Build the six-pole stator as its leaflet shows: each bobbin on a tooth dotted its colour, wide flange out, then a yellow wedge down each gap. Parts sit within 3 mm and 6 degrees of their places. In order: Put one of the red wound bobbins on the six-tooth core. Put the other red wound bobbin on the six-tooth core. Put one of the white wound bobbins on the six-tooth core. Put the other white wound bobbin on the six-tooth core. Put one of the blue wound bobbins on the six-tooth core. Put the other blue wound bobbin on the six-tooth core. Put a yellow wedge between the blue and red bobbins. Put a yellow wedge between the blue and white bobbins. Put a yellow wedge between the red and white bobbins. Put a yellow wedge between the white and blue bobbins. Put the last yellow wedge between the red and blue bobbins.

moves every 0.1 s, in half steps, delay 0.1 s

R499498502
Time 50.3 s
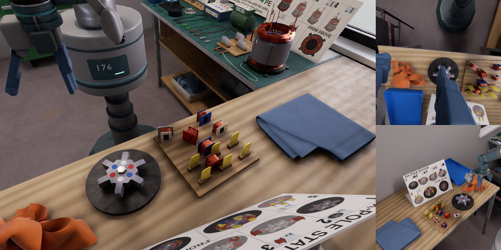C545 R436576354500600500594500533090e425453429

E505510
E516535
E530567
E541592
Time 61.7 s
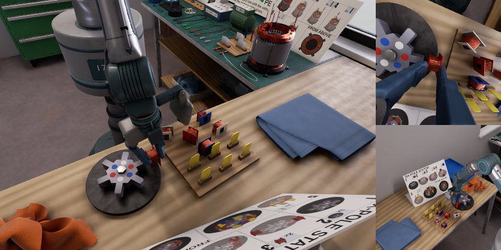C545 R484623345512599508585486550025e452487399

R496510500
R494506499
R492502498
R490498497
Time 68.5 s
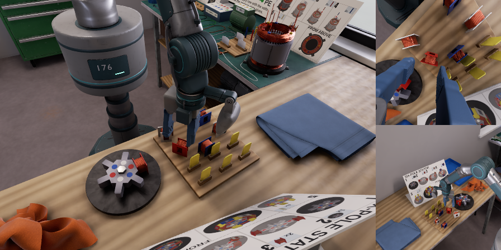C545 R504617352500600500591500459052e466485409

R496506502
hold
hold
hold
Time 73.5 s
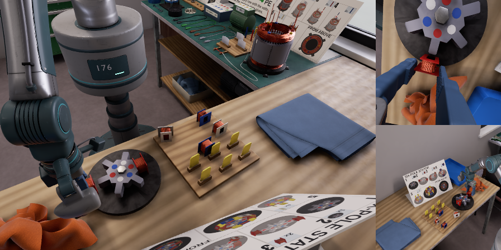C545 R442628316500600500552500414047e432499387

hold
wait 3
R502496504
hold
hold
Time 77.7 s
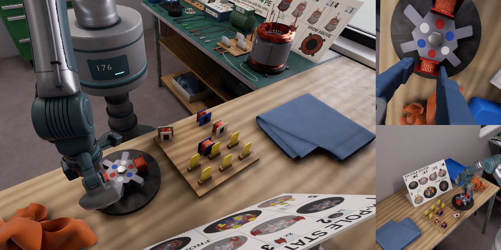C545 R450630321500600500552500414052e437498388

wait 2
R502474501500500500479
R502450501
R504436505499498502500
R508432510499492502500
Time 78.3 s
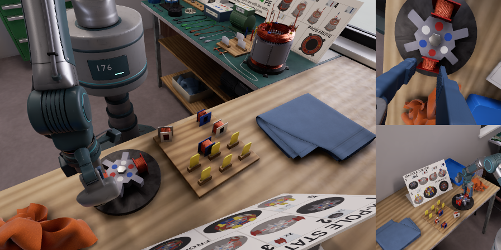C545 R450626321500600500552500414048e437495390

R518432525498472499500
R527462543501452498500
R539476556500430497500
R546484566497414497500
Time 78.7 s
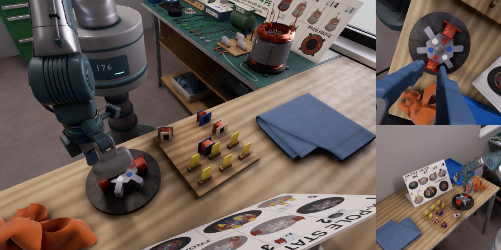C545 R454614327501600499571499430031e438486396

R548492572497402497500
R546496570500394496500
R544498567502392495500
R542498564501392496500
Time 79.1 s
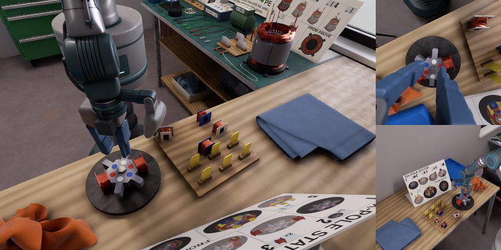C545 R464613341504600499600496495031e442478402

R541498566502392496500
R542496566503392495500
R541498568504392495500
R542498568505392496500
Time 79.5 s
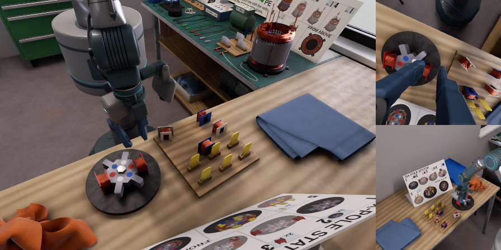C545 R473613354506600504574493566031e446475407

R545500573504394499500
R546504575504398500500
R540512568504416500500
R532518553504440499500
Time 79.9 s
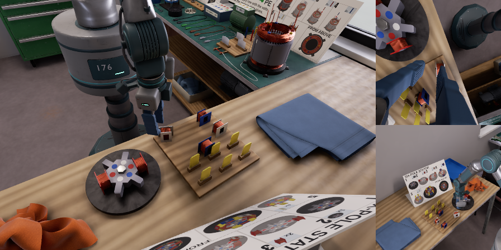C545 R483614369501599510509490599031e454473412

R519520531504466500500
R507518514502486500500
R500512504500496498500
R498506502
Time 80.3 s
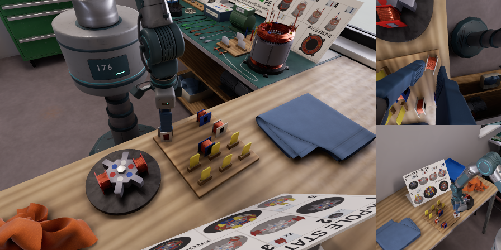C545 R487618375498599512487488598031e459475413

hold
hold
R498498502
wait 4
R496498499
hold
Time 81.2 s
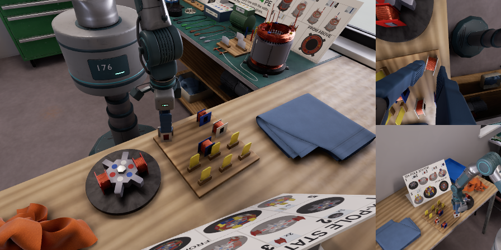C545 R487619375499599512487488598031e459476413

hold
hold
R498514502500500502500
R498530502
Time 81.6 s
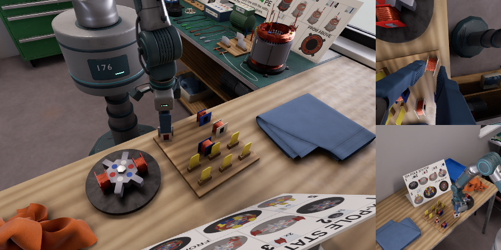C545 R486619374499599512487488598031e459476413

R498532502
R498520500500500500500
R498510498
R498504498
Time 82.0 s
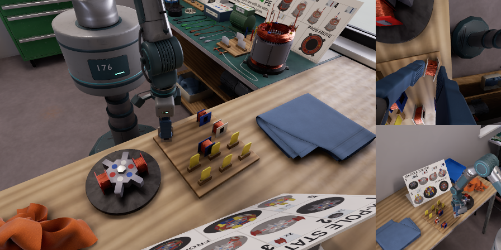C545 R486625374498599512487488598031e461480410

hold
R498498500
hold
hold
R498498502500500500488
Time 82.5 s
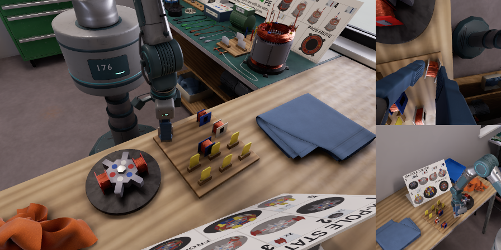C545 R486626374498599512487488598031e461481409

hold
hold
hold
hold
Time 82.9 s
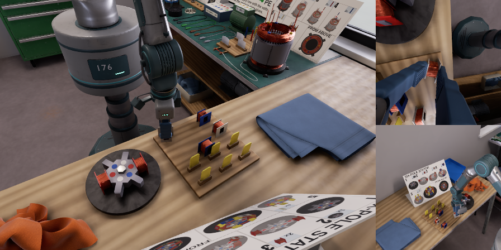C545 R486626374498599512487488598025e461481409

R500498502500500500493
R500498502500500500504
hold
R498498502
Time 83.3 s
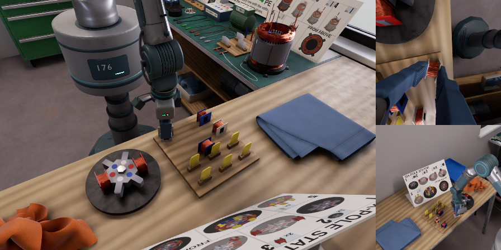C545 R486626374498599512487488598025e462481409

hold
hold
hold
R498472502
R498446502
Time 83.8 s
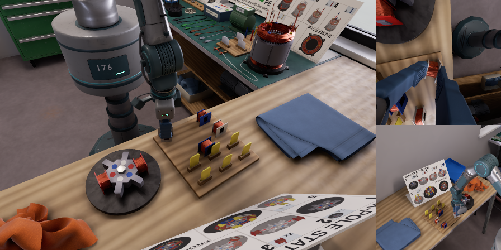C545 R486626374498599512487488598025e461481409

R498428502
R494428499
R485436492500502500500
R474450484
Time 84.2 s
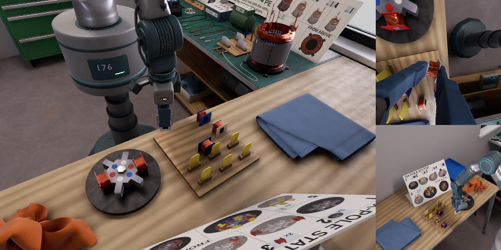C545 R486612374498599512487488598025e458473415

R457468476502504500500
R443482469502508500500
R430494462500510500500
R422502458498510500500
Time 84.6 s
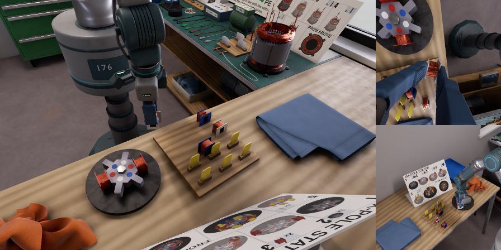C545 R476607368499599513491487599025e451469415

R425512460500508500500
R436520466500506502500
R457532478500504502500
R476540489498504502500
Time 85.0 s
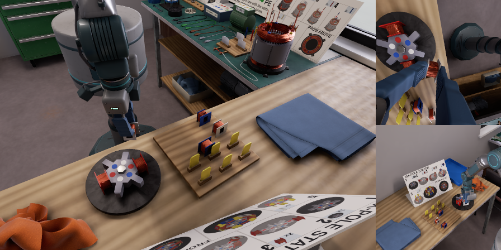C545 R462610360499599514497486599025e443471409

R490550496
R496554500
R500546502
R500528502
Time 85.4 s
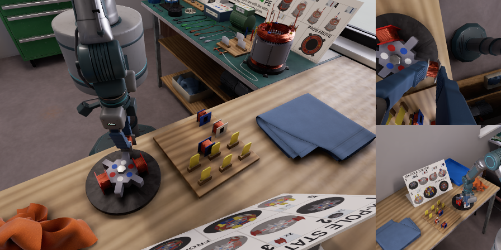C545 R460621359499599513498487599025e443478403

R500514502
hold
R500500502
hold
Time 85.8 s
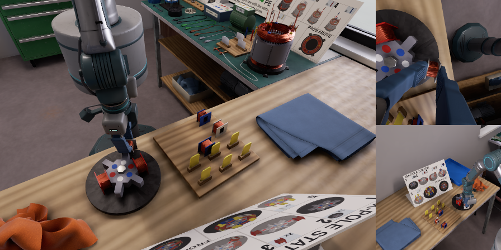C545 R460624359499599513498487599025e444481401

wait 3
R498500498
R498504496
R498504494
R498500492
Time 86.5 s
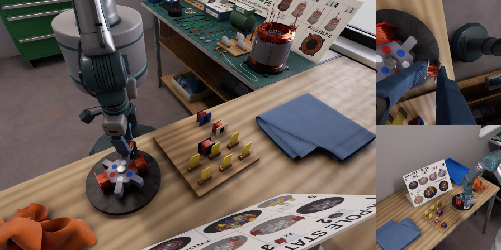C545 R460625358499599513498487599025e444481400

R500496490
R500498490
R500498490
R498498490
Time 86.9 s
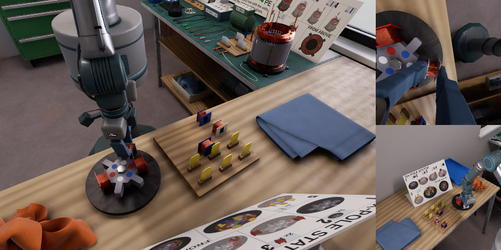C545 R460626356499599513498487599025e444483400

R498498490
R500498490
R500498490
R500498488
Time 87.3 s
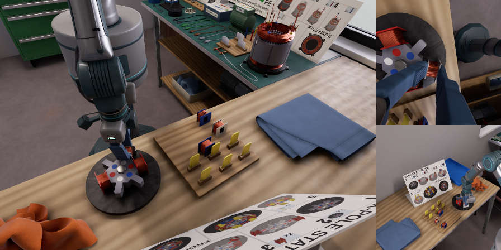C545 R460626354499599513498487599025e444484399

R500498488
R500496490
R498496492
R498498494
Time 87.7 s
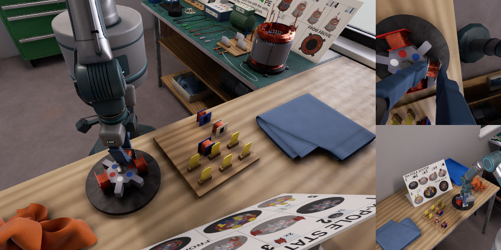C545 R460626351499599513498487599025e444485398

R500498496
hold
hold
R500498500498500498500
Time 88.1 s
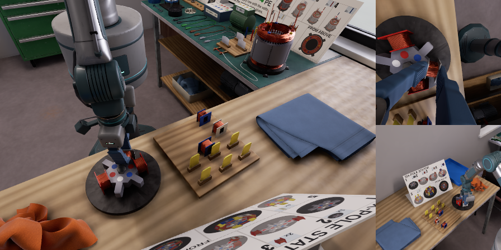C545 R460626350499599513498487599025e444485397

hold
hold
R500498502500500500510
R500498502500500500505
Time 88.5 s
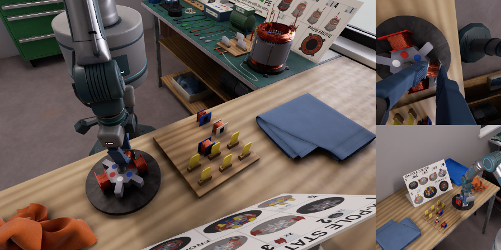C545 R460626350500599513498487599025e443485397

hold
hold
hold
hold
R500476502
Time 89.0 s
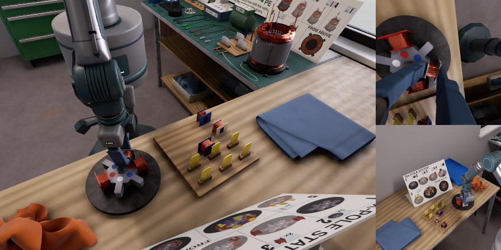C545 R460626350500599513498487599030e443485397

R502454504500502500500
R510444508498508500500
R522454512500520500500
R548464520500542500500
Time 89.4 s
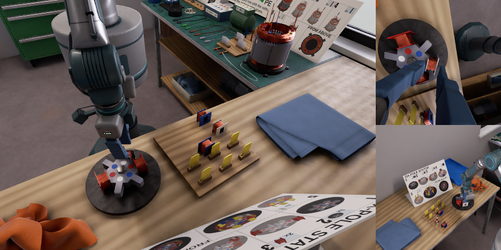C545 R461617351500599512502488599030e443480401

R575474528500562500500
R598484537500584500500
R606492538500602500500
R604496536502612499500
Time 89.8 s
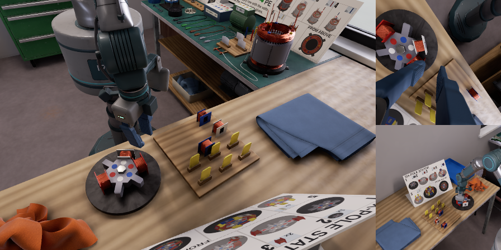C545 R478613357505599510550488586030e448476406

R599498535500614497500
R595498532500612497500
R592498533499612497500
R591498531499606497500
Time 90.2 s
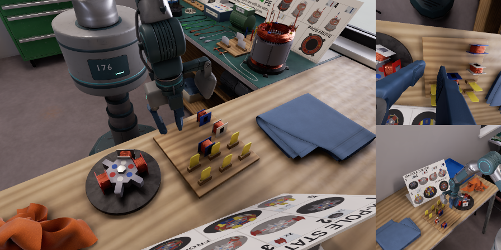C545 R499613363511599503597488523030e458475412

R587498529500602498500
R588500531500598498500
R593502533500594498500
R588506531499582498500
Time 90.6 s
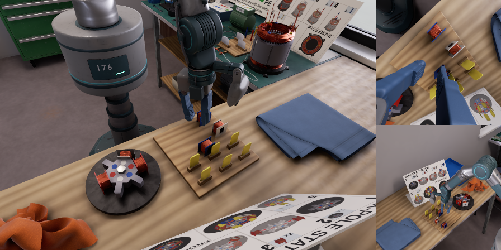C545 R518614369510599494587488452030e469476419

R575512527500564500500
R550518520500540500500
R524520509499520499500
R505516504500508497500
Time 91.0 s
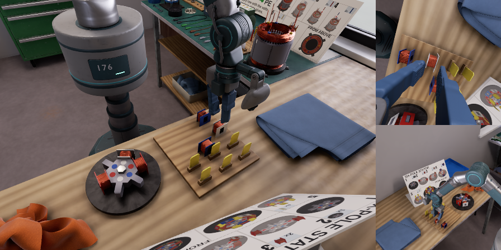C545 R532617374507599491561489422030e479481424

R499508502
hold
hold
R499498502
hold
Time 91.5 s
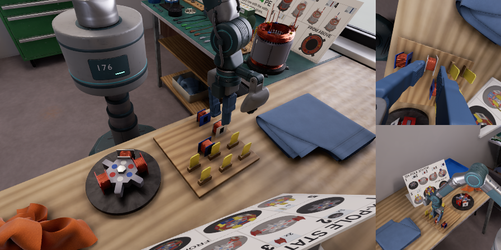C545 R532619374508599490560488421030e480483423

R497498500
hold
hold
R497496500
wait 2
R496514502
R496530505499502502500
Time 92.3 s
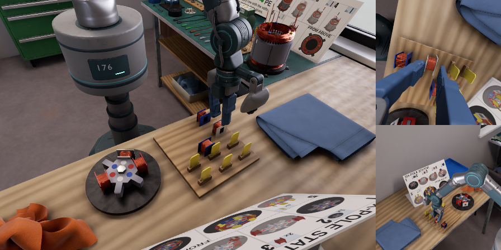C545 R532619374508599491560488421030e480483423

R496532505
R499518502
R496508502
R495504504
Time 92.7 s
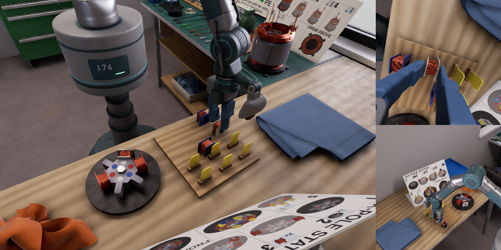C545 R532625375506599490559488420030e482487422

R495500504
hold
hold
hold
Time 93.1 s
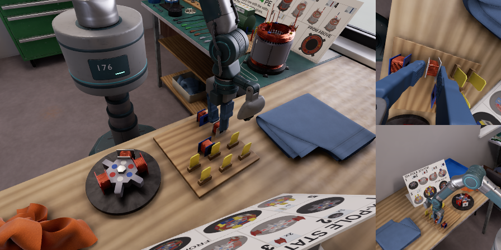C545 R532626375507599490559488420030e483487422

R499496502500500500489
hold
hold
hold
hold
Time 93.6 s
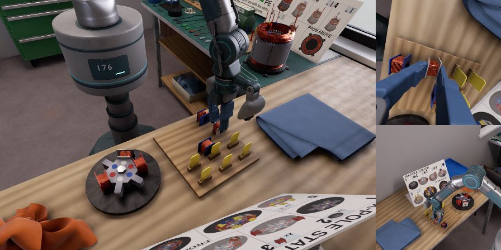C545 R532626375506599490559488420025e483487422

R497498500500500500493
R497498500500500500504
hold
hold
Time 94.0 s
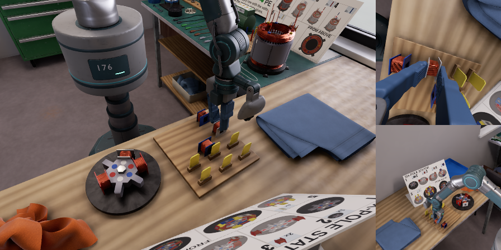C545 R532626375506599490559488420025e483487422

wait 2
R496470502
R496440502
R497414500
R494412498500502500500
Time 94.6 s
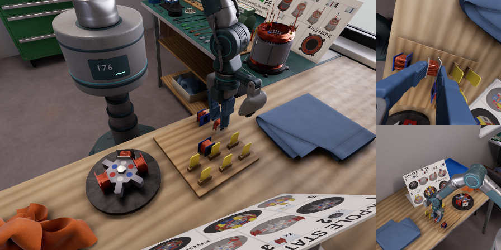C545 R532620375507599490559488420025e481483423

R484426488500504500500
R471446476500506500500
R448466455500510500500
R430480436500516500500
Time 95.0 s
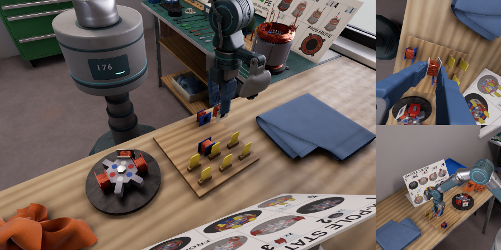C545 R529606372507599490557488419025e474475426

R414492423500520500500
R407500418500522500500
R406502416497524501500
R406502417497526501500
